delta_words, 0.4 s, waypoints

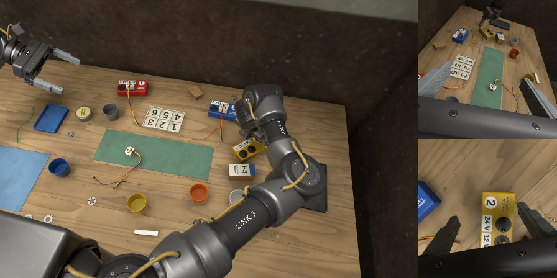R 180 815 511, 24 94 25, 73 -1 -68, 92. L -399 601 573, 89 44 -14, -14 -4 -99, 110. Base. Camera 898, 2 86 51, 100 -3 0

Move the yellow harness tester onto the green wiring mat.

R left 15 down 6 near 30 cw 15 tipleft 1 L right 0 B500500500
